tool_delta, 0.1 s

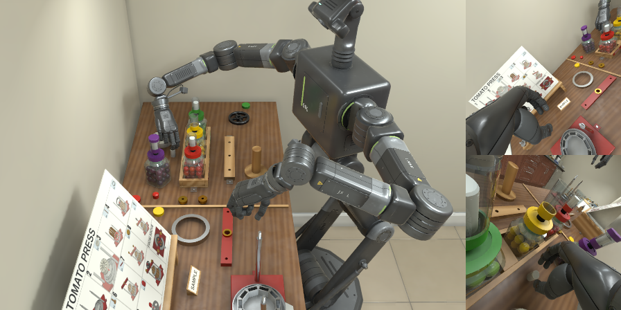R -231 1127 1465, 0 100 0, 39 0 -92, 30, tips 15 24 125, 24 70 126, 6 69 125, -10 40 66, -21 39 59. L 44 857 827, 0 100 0, 97 0 -24, 26, tips 14 -26 124, 24 -67 125, 6 -67 125, -10 -40 66, -22 -39 60. Base. Camera 1191, 0 63 78, 100 0 0

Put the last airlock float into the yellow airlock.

R500500513500500500495t500504499i500496499m500498500r500500500l500500500 L500500500500500500501t500500500i500500500m500500500r500500500l500500500 B500500500
